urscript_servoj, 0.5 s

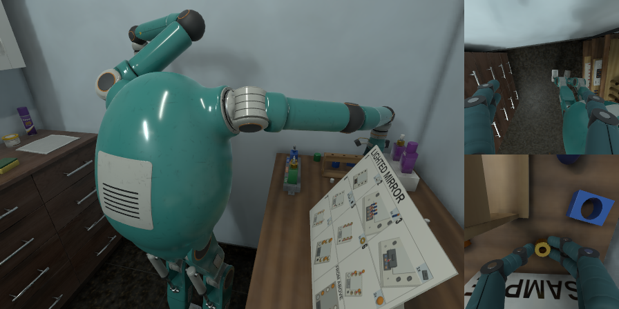R joints 65 66 -55 35 89 -79 -36, 511 -609 19, 0 0 -100, 96 28 0, 20, tips 0 -19 146, 12 17 147, -12 18 147. L joints 154 -9 114 132 -127 -82 7, 282 330 319, 0 0 -100, 0 -100 0, 126, tips 0 75 145, 12 -74 147, -12 -74 147. Torso joints 466. Base. Camera -564 -470 559, 81 38 -45, 42 -91 -3
servoj([1.1268, 1.1601, -0.9526, 0.6038, 1.5461, -1.3811, -0.6321]) # right
rq_move(215) # right
set_thumb([0.000, -0.019, 0.146]) # right
set_index([0.012, 0.017, 0.147]) # right
set_middle([-0.012, 0.018, 0.147]) # right
servoj([2.6928, -0.1630, 1.9947, 2.3014, -2.2127, -1.4316, 0.1215]) # left
rq_move(0) # left
set_thumb([0.000, 0.075, 0.145]) # left
set_index([0.012, -0.074, 0.147]) # left
set_middle([-0.012, -0.074, 0.147]) # left
set_torso([0.466])
set_base([0.000, 0.000, 0.0000])

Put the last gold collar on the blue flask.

rq_move(251) # right
set_thumb([0.000, -0.006, 0.141]) # right
set_index([0.012, 0.007, 0.143]) # right
set_middle([-0.012, 0.008, 0.143]) # right
